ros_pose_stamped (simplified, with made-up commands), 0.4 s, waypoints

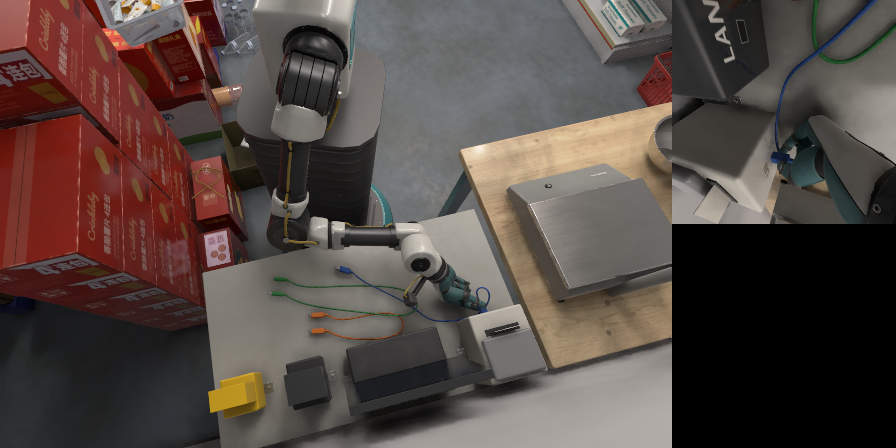R 453 -458 899, 95 -32 -5, -5 -1 -100, 0, tips 10 40 123, 15 62 126, 7 45 62, -10 43 56, -22 42 51. Base. Camera 150 -656 1844, -8 36 -93, 99 15 -3
pose: {position: {x: 0.4526, y: -0.4581, z: 0.8989}, orientation: {x: -0.431, y: 0.582, z: -0.565, w: 0.396}}
gripper: {position: 0.0000}
thumb: {thumb_x: 0.0100, thumb_y: 0.0398, thumb_z: 0.1227}
index: {index_x: 0.0152, index_y: 0.0618, index_z: 0.1259}
middle: {middle_x: 0.0066, middle_y: 0.0447, middle_z: 0.0623}
ring: {ring_x: -0.0101, ring_y: 0.0427, ring_z: 0.0559}
little: {little_x: -0.0222, little_y: 0.0416, little_z: 0.0510}
base: {forward: 0.0000, left: 0.0000, turn_left: 0.000}

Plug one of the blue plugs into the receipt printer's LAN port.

pose: {position: {x: 0.4535, y: -0.4662, z: 0.9018}, orientation: {x: -0.436, y: 0.581, z: -0.567, w: 0.389}}
thumb: {thumb_x: 0.0190, thumb_y: 0.0706, thumb_z: 0.1068}
index: {index_x: 0.0224, index_y: 0.0261, index_z: 0.1075}
middle: {middle_x: 0.0065, middle_y: 0.0447, middle_z: 0.0637}
ring: {ring_x: -0.0102, ring_y: 0.0426, ring_z: 0.0563}
little: {little_x: -0.0216, little_y: 0.0418, little_z: 0.0517}
base: {forward: 0.0002, left: -0.0002, turn_left: 0.000}
